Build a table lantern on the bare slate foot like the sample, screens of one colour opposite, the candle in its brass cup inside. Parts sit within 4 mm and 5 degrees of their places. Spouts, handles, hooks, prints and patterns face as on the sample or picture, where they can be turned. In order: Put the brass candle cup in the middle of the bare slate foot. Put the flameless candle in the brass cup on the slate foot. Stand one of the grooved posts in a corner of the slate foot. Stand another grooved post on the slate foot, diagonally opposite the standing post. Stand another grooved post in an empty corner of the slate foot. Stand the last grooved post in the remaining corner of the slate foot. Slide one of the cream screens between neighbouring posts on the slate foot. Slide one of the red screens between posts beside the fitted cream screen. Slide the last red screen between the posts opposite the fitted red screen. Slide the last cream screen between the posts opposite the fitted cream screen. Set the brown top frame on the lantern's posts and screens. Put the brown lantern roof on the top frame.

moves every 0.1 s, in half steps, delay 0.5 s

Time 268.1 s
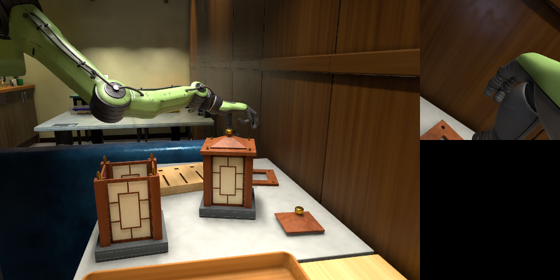C514 R532551505539592508590460519052t515513624i524581625m506580625r490540566e436516446

R496566496498516526500
R494556496499512520500
R492544495501508514500
R492530495501506510500
R492520499500504506500
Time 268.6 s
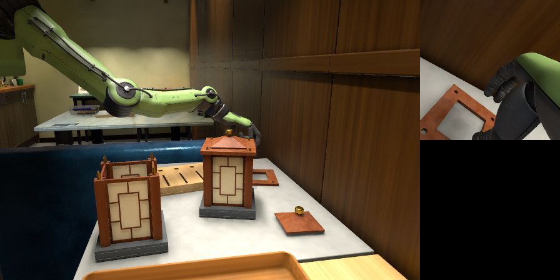C514 R531567505514599499599486501052t515513624i524581625m506580625r490540566e439514464

R494510500500502504500
hold
hold
hold
R500510500e500514498
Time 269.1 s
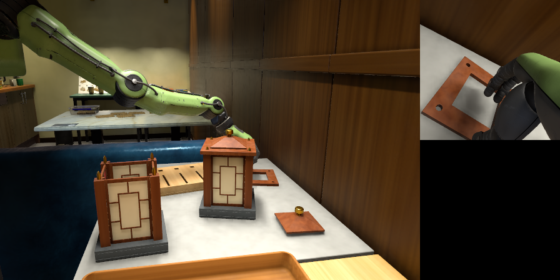C514 R529578504500600498600499493052t515513624i524581625m506580625r490540566e441509473

R500526500e500530498
R500540500e500540500
R502544500e502540502
R502540500e500542500
R500528502e500534498
hold
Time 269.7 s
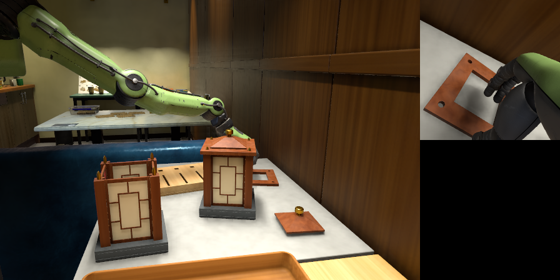C514 R529580504500600498600500493052t515513624i524581625m506580625r490540566e441512473

hold
hold
hold
hold
Rt500506500i500495500m500495500
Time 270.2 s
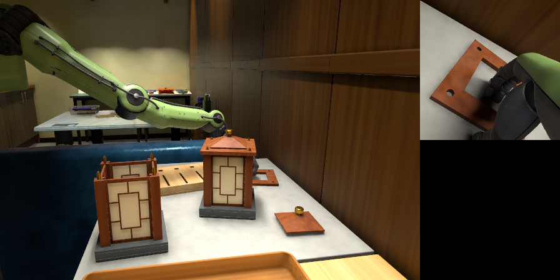C514 R529590504500600498600500493052t515513624i524581625m506580625r490540566e441521473

hold
Ri500495500m500495500
Rt500504500i500495500m500495500
Rt500504500i500495500m500495500
Ri500494500m500495500
Rt500504500i500494500m500495500
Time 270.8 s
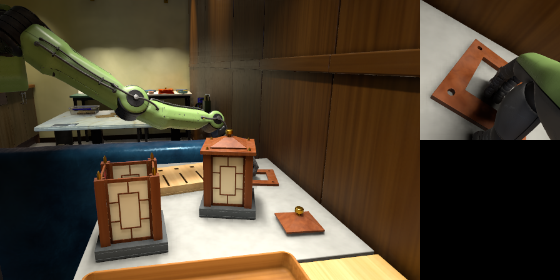C514 R529590504500600498600500493045t515517624i524577626m506577625r490540566e441521473

Rt500504500i500494500m500495500
Rt500504500i500494500m500495500
Rt500499500i500499500m500495500
Rt500507499i499497499m500498499
Rt501516496i499493498m500495498r500500498
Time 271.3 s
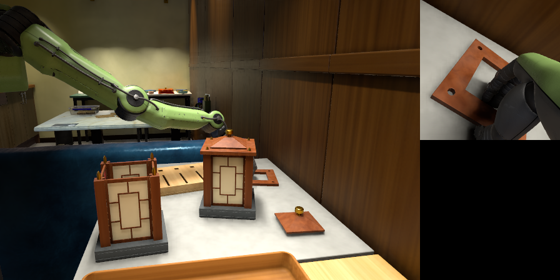C514 R529590504500600498600500493032t515523624i524569626m506569625r490540566e441521473

Rt502524493i498490497m500492496r500500497
hold
Rt502522494i498488497m500489496r500500497
Rr500500497
hold
Rm499490496r500501497
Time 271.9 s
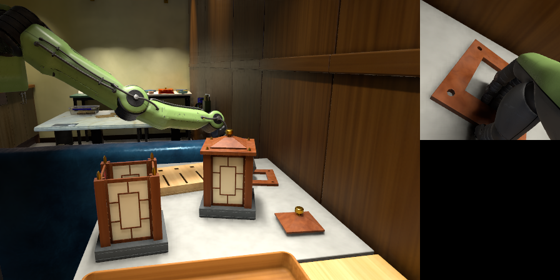C514 R529590504500600498600500493027t515525624i524566626m506566625r490540565e441521473

hold
R500498500
R500492500r500501498e500492500
R500482500e500482500
R500470500e500470500
